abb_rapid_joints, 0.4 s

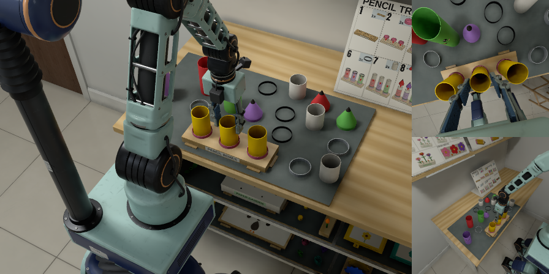R joints -1 16 1 133 -1 28 3, 382 14 109, 4 0 -100, 1 -100 0, 55. Torso joints 339. Base. Camera -486 -511 1189, 55 38 -74, 50 -86 -8
MoveAbsJ [-1.1,15.6,1.5,133.3,-1.1,28.5,3.1], vmax, fine, tool0;
g_MoveTo 54.6;
Set_torso [339.1];
Set_base [0.0,0.0,0.0];

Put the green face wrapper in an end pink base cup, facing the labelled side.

MoveAbsJ [-1.0,14.8,1.5,133.2,-1.0,29.5,3.0], vmax, fine, tool0;
g_MoveTo 63.7;
